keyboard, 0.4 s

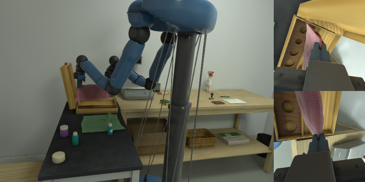R -214 333 1491, -23 88 40, -45 -47 76, 5. L -416 333 1374, -23 89 40, -45 -46 76, 5. Base. Camera 553, 1 25 97, 100 -5 0

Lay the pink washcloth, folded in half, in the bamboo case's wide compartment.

R> d2 f8 w66 e8 x5 L> a11 f7 w94 e8 x5
